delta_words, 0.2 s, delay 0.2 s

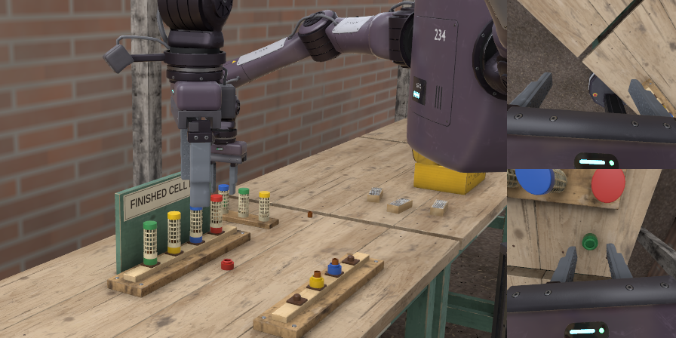R -66 503 1849, 0 100 0, -96 0 30, 42. L -64 227 859, 0 100 0, -17 0 98, 110. Base. Camera 549, 1 24 97, 100 -2 0

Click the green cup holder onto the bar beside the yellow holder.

R right 1 down 25 near 3 tipaway 0 L right 0 B500500500
